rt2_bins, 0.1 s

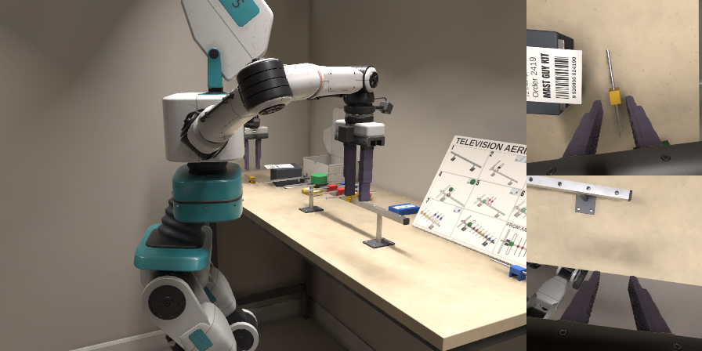R 400 -299 180, 0 0 -100, 35 -94 0, 46. L 190 614 72, -1 -1 -100, -94 -34 1, 38. Base. Camera 122 -1351 452, 6 98 -21, 100 -6 -1

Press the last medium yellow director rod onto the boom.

0 128 128 128 128 128 128 164 128 128 126 128 127 128 180 128 128 128
